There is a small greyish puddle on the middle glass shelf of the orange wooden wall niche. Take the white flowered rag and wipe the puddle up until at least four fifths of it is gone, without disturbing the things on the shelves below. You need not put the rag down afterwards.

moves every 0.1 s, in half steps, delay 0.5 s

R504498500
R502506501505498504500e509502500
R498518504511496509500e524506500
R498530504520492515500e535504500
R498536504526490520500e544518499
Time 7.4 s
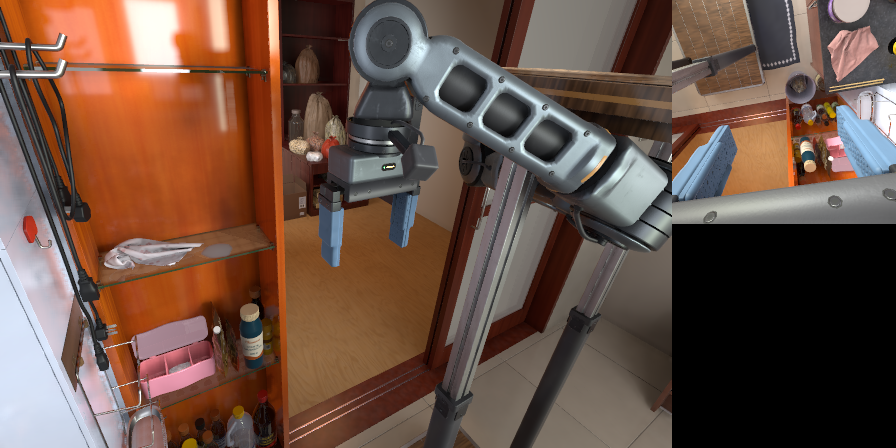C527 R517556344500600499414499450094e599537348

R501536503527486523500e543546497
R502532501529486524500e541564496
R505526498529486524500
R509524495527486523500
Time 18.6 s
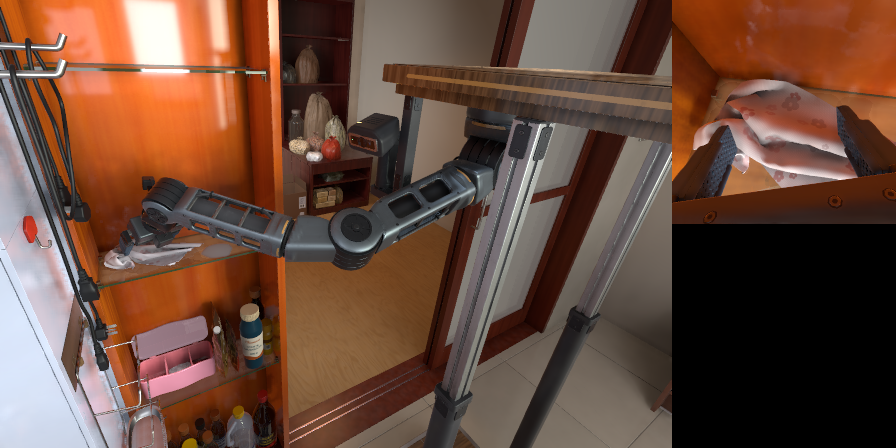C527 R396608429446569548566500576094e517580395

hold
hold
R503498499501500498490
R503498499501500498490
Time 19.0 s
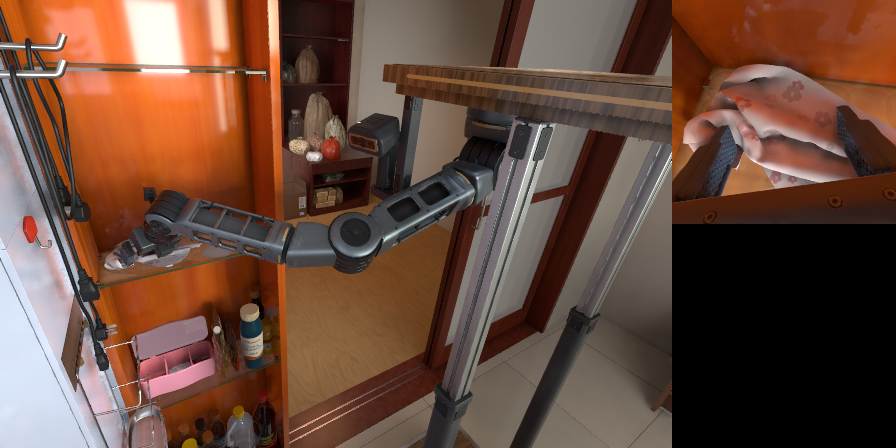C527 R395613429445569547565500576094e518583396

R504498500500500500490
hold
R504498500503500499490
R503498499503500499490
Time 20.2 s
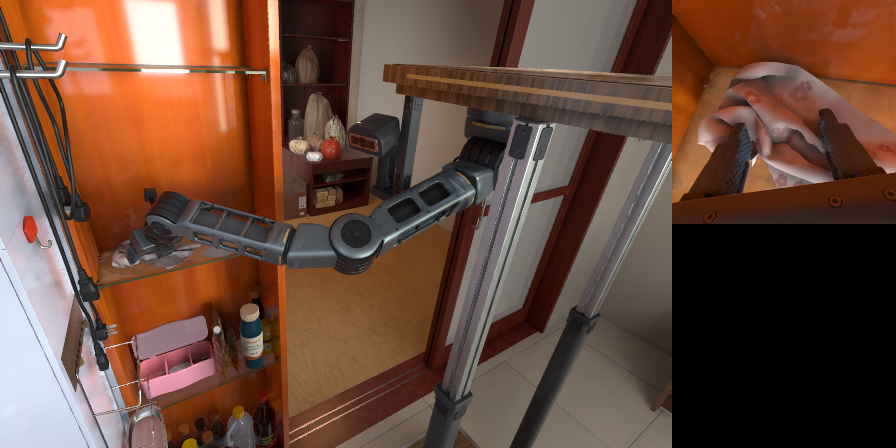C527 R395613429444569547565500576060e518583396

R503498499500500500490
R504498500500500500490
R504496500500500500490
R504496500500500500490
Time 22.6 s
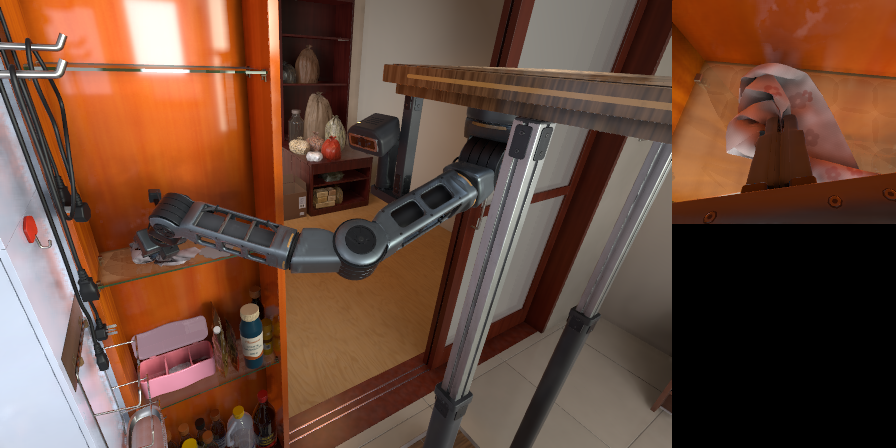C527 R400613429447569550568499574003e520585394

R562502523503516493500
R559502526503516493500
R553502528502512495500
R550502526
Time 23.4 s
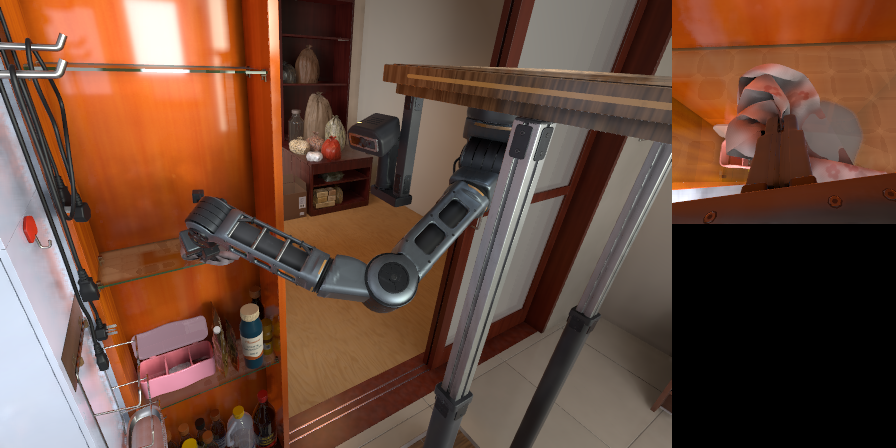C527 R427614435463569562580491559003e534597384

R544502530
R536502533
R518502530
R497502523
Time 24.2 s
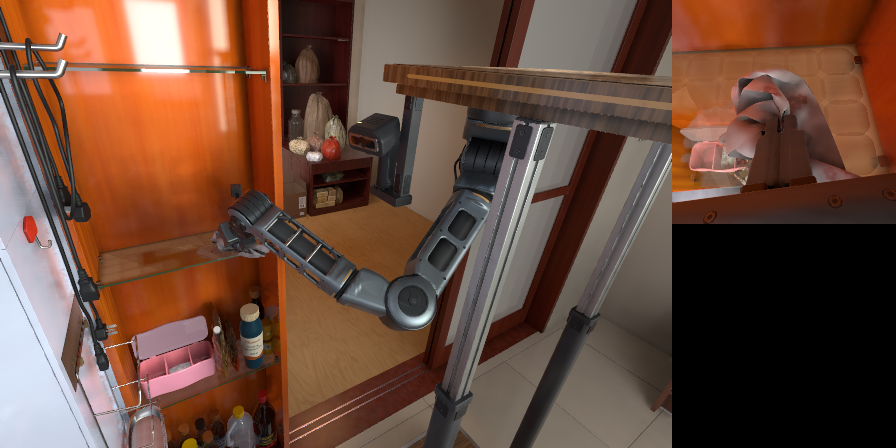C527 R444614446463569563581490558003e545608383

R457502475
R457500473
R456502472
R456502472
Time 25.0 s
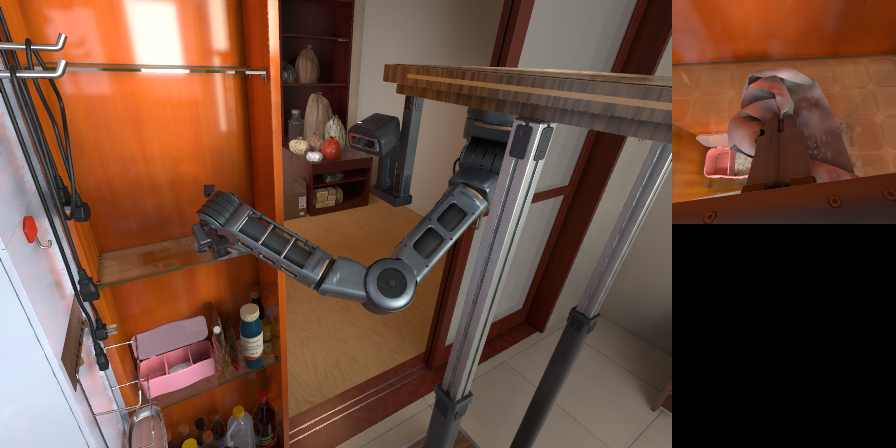C527 R429614442465569564581489557003e535602387

R511500470
R530500482
R543500497
R551500509
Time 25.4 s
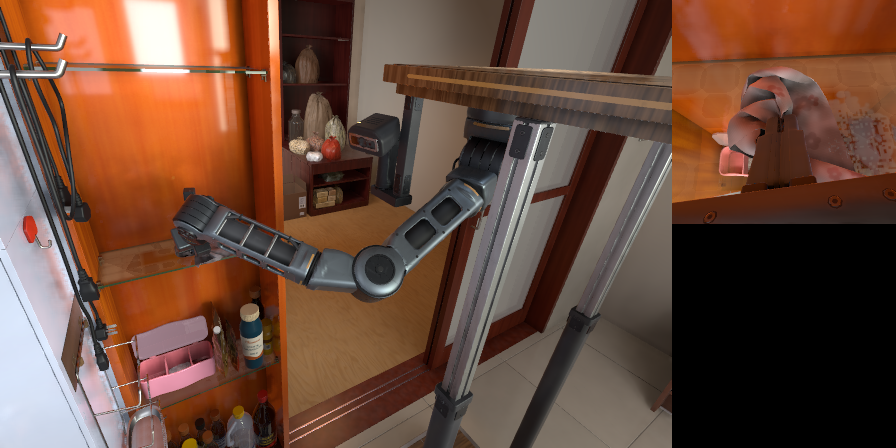C527 R420614436465569564581489557003e529596390

R551500518
R551502524
R549502528
R549502528
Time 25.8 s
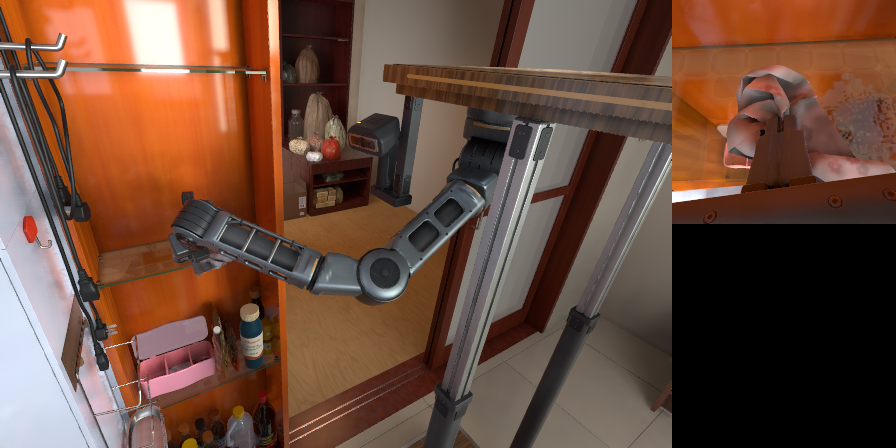C527 R423614431464569563581490558003e531597388

R548502530
R545502531
R539502535
R532502538
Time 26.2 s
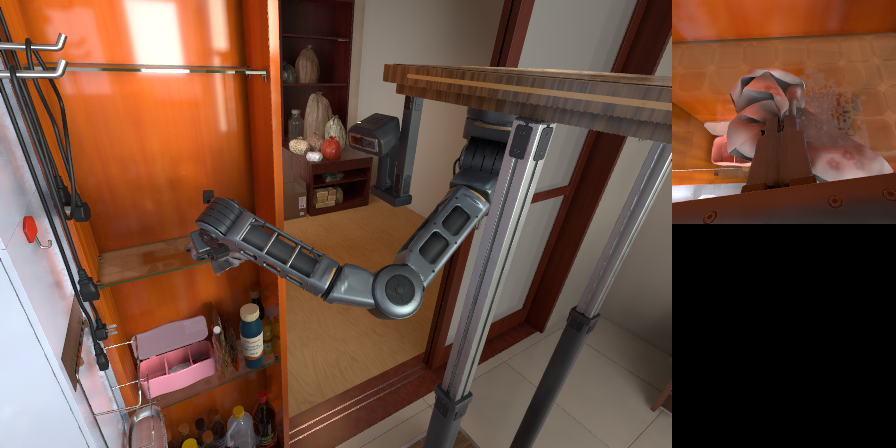C527 R433614435463569563581490558003e538604386

R517502540
R499502541
R481502533
R468502519
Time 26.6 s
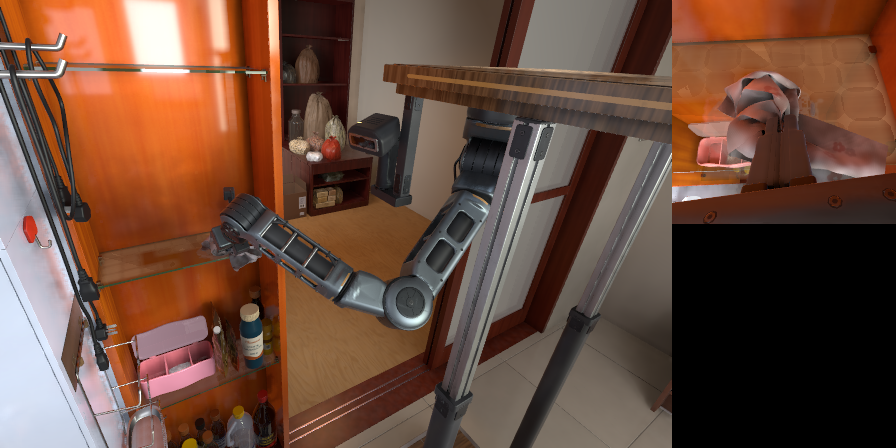C527 R442614441463569563581490558003e544610386

R472502510
R487502505
hold
hold
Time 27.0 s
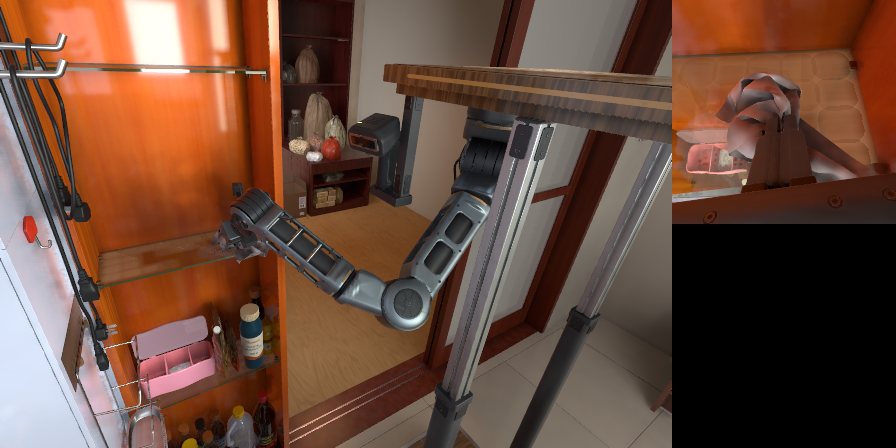C527 R444614449464569563581490558003e544613388

R496502498
R478502495
R461502490
R454502480
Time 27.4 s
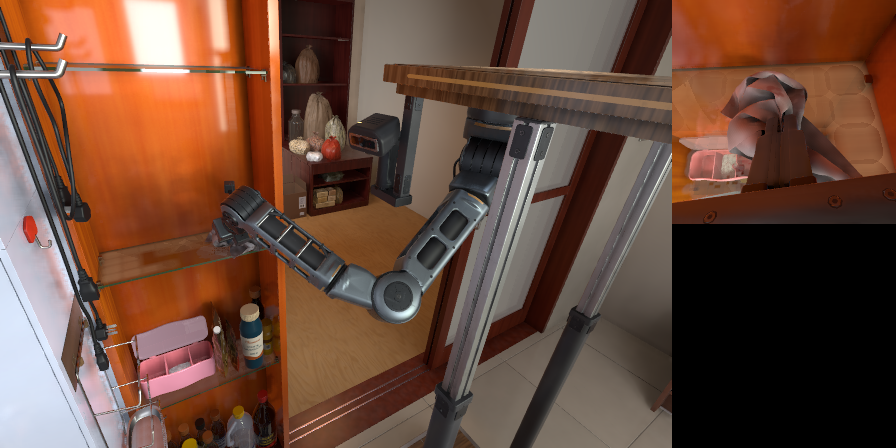C527 R439614450464569563581490557003e539610390

R455502474
R457502473
R457502473
R458500471
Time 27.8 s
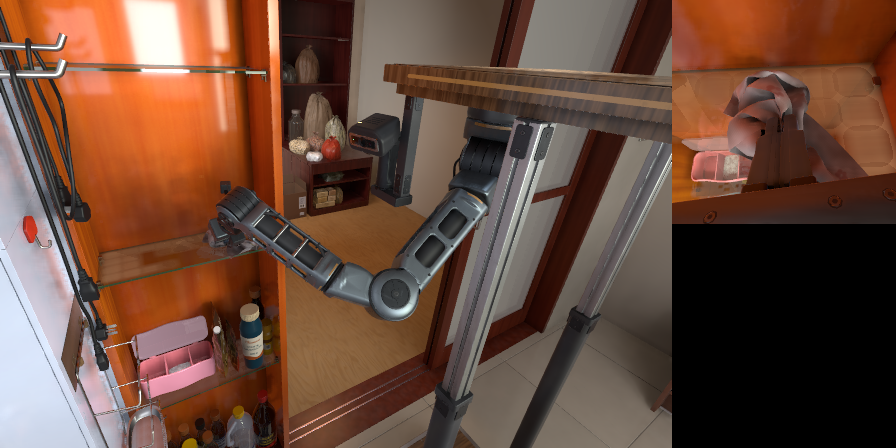C527 R436614450464569563581489557003e538609391

R461502470
R469502465
R481500463
R502500466
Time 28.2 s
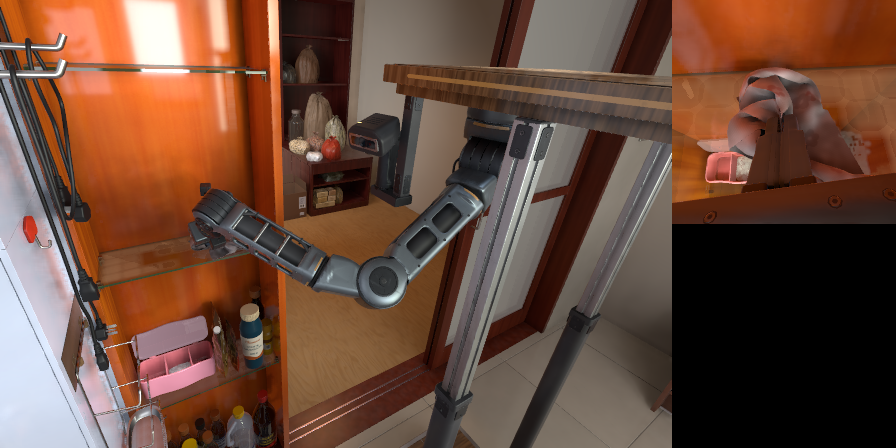C527 R426614445465569564581489557003e532604393

R522500475
R538502488
R547502503
R550502515
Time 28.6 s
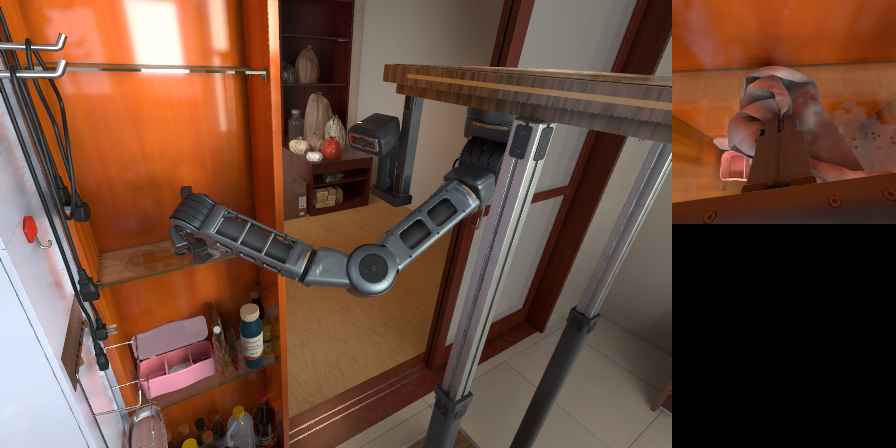C527 R418614438465568564581489557003e526598394

R549502523
R550502526
R550502526
R549502528
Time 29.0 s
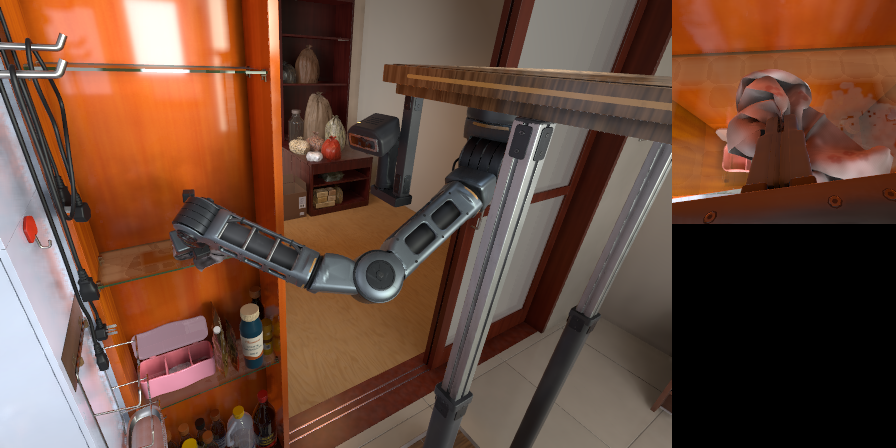C527 R423614434464569563581490558003e529600392

R548502530
R545502531
R540502533
R529502534
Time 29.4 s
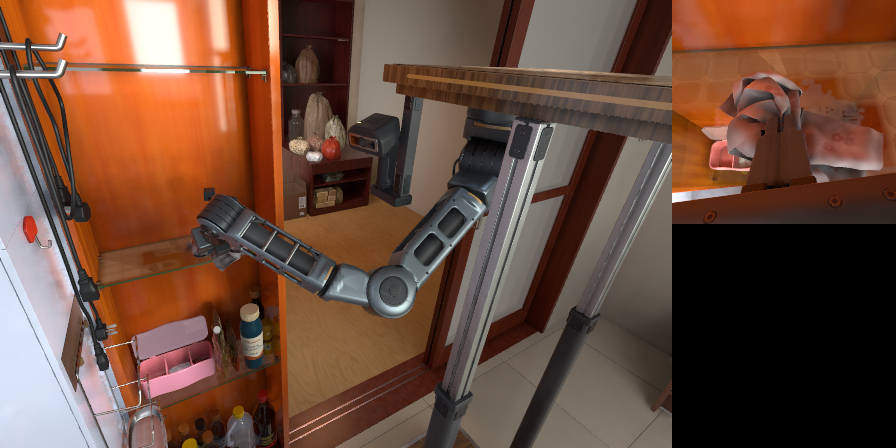C527 R432614438463569563581490558003e536607390

R512502532
R489502519
R471502507
R459502493
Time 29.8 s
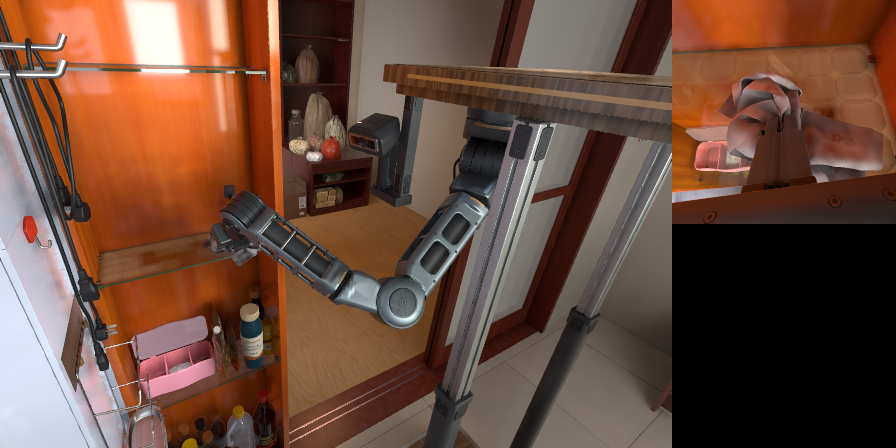C527 R441614444463569563581490558003e541614391

R457502483
R458502477
R457502473
R456502472
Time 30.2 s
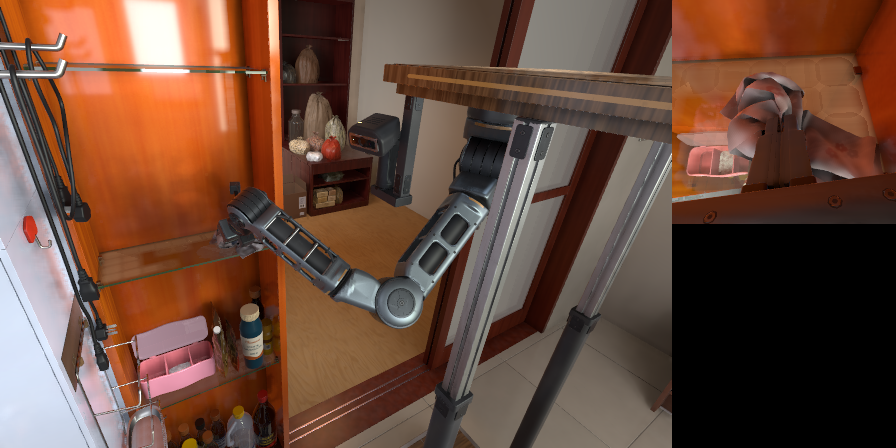C527 R442614449464569563581489557003e541615393

R456500472
R457502473
R461496470
R469478471
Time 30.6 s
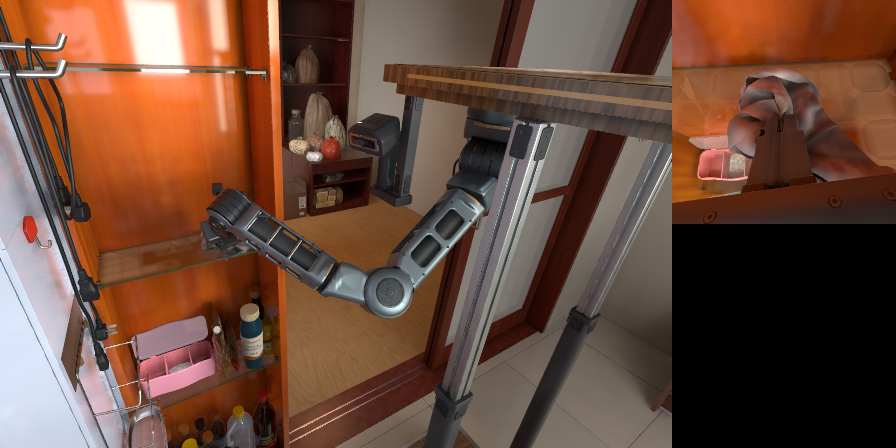C527 R432614446465569564581489557003e535610394

R474458474
R475440476
R475426476
R476418474
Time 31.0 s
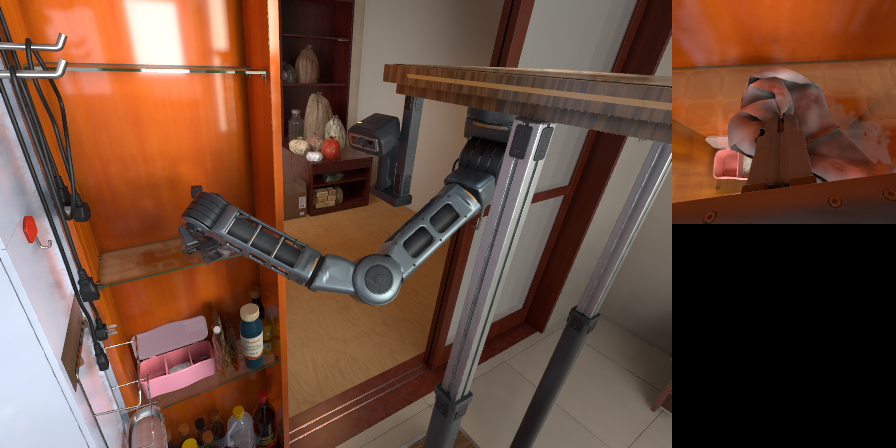C527 R423614440465569564581489557003e529604396

R476420474
R479432478
R483448484
R491470490
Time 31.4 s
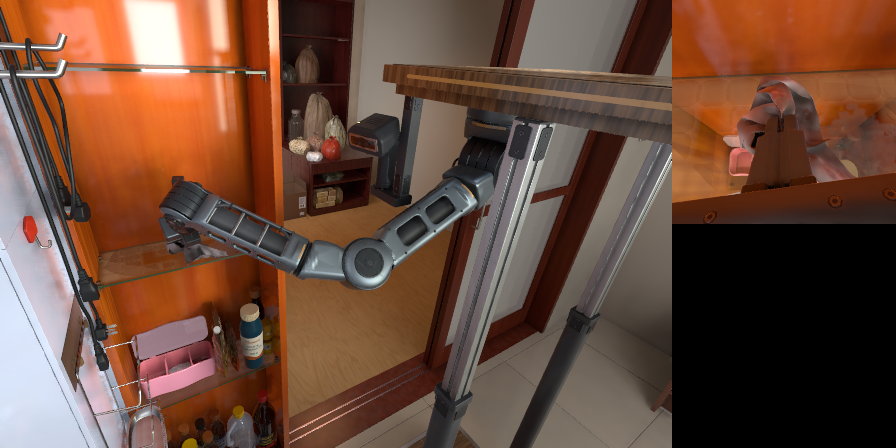C527 R416604434465569563581489557003e523595396

Re499486497
R503492503499500502500
hold
hold
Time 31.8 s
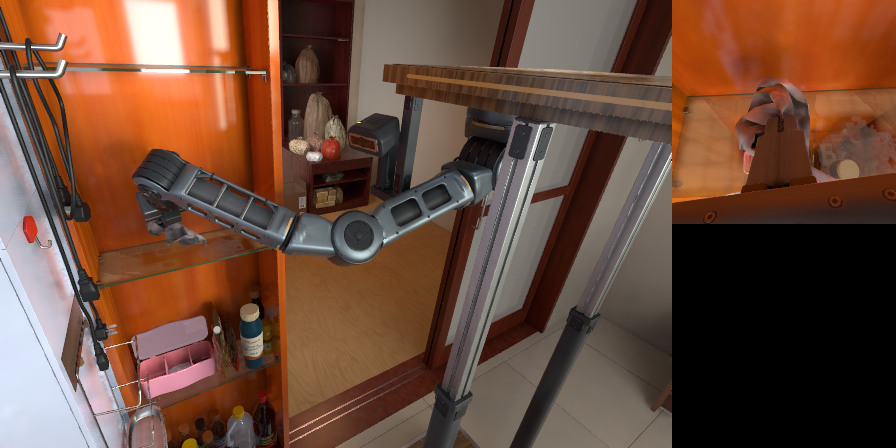C527 R410589430465569563581489557003e517581397

hold
hold
hold
hold
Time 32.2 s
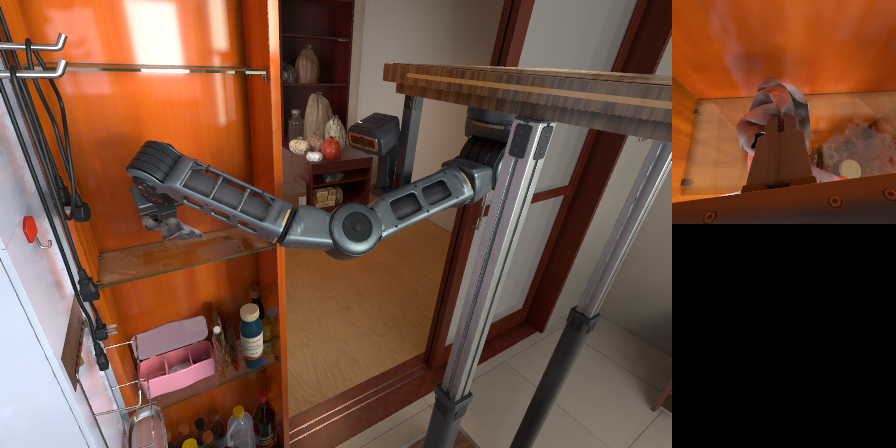C527 R410587429464569563581490558003e516577397

hold
hold
hold
hold
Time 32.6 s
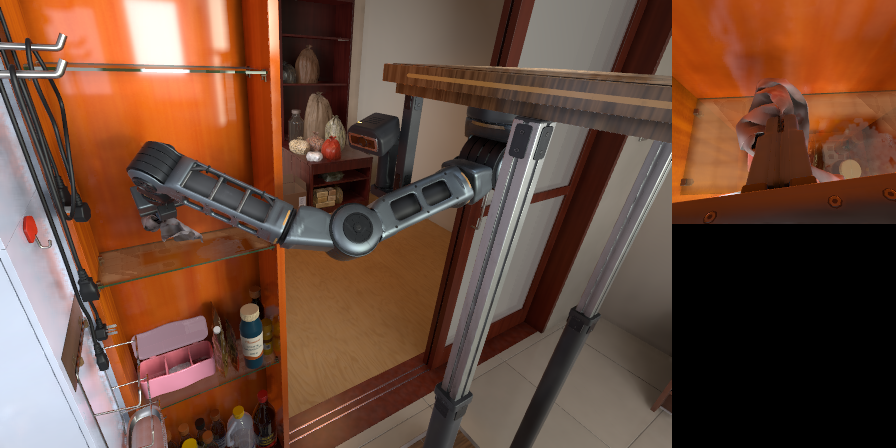C527 R410587429464569563581490558003e516577397

hold
hold
hold
hold
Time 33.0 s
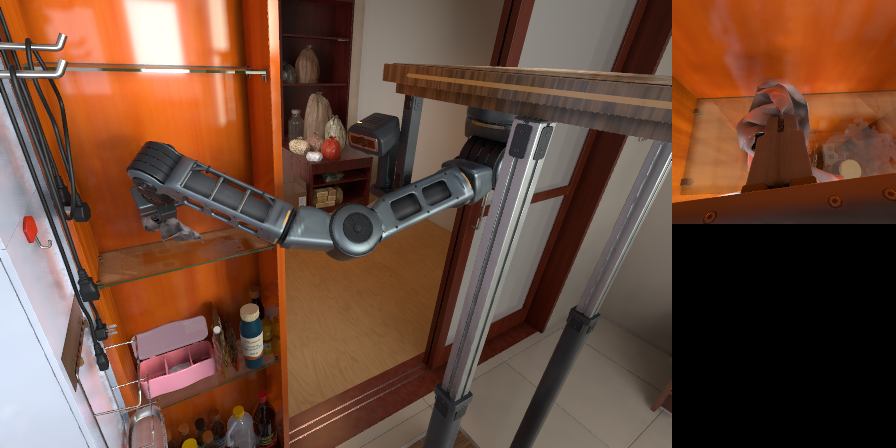C527 R410587429464569563581490558003e516577396

hold
hold
hold
hold
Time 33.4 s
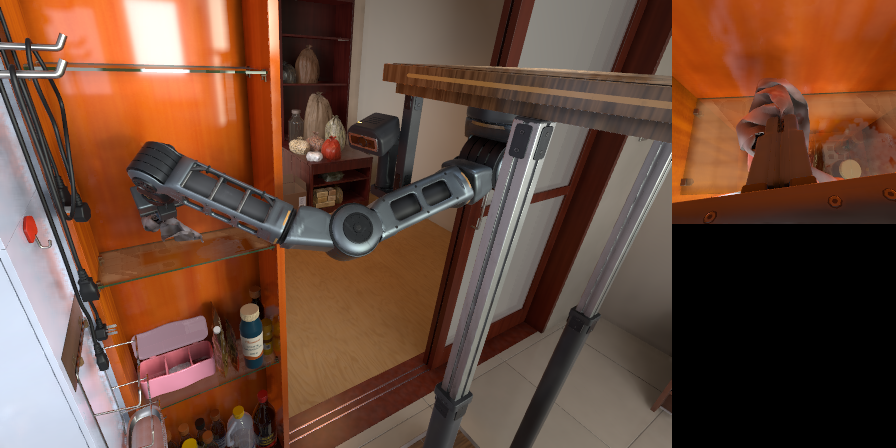C527 R410587429464569563581490558003e516577396

hold
hold
hold
hold
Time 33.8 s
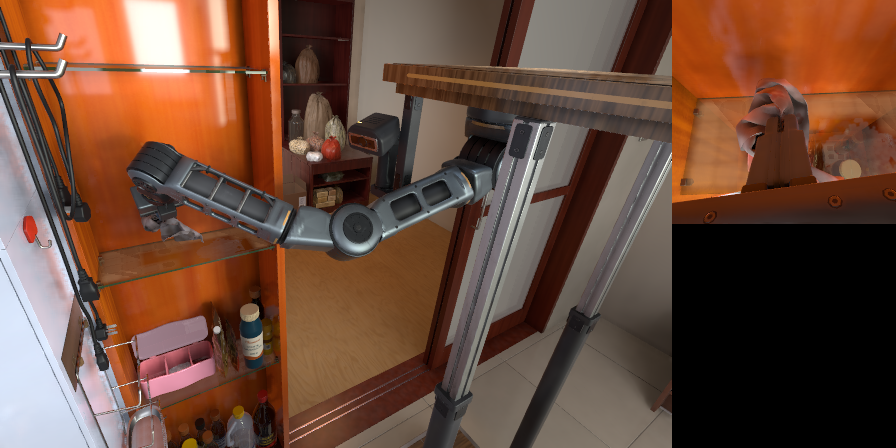C527 R410587429464569563581490558003e516577396

hold
hold
hold
hold
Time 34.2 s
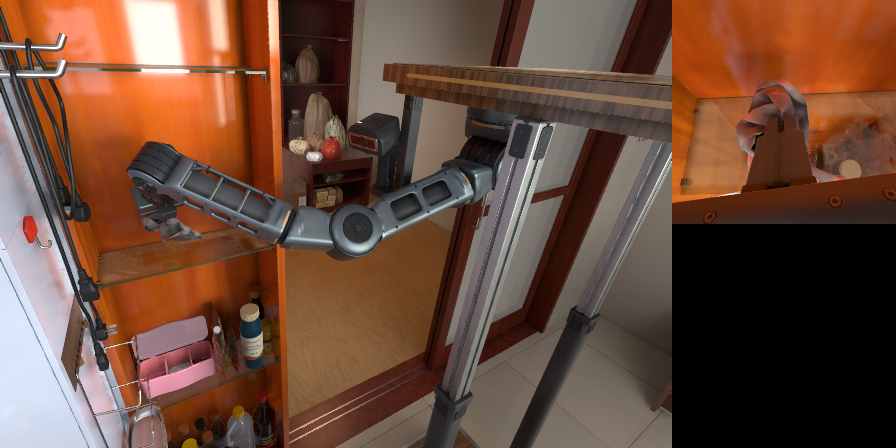C527 R410587429464569563581490558003e516577396

hold
hold
hold
hold
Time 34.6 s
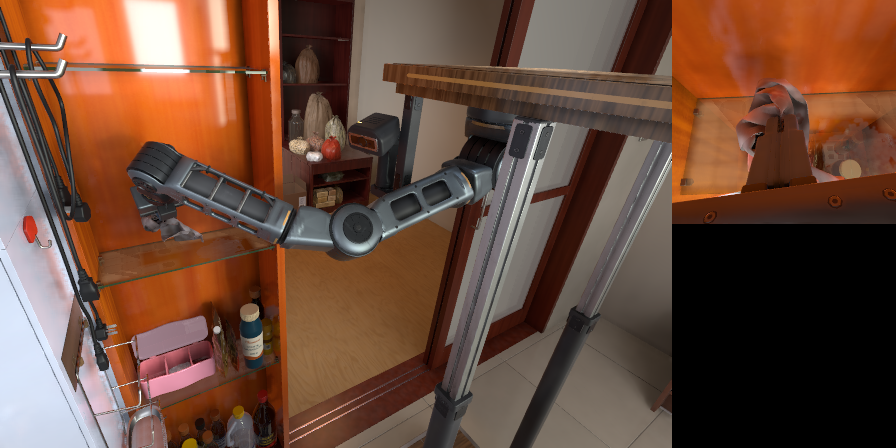C527 R410587429464569563581490558003e516577396

hold
hold
hold
hold
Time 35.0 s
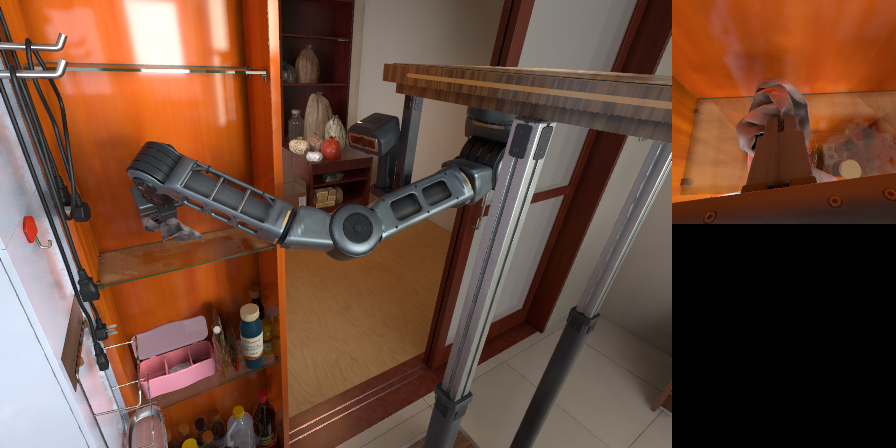C527 R410587429464569563581490558003e516577396

hold
hold
hold
hold
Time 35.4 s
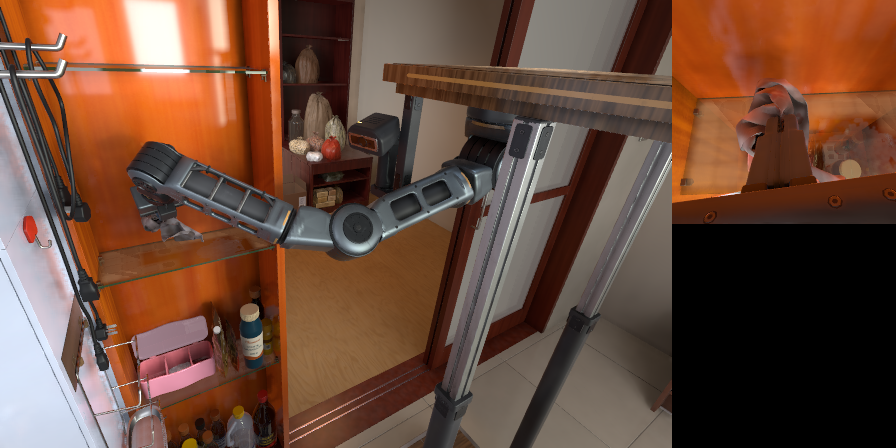C527 R410587429464569563581490558003e516577396

done
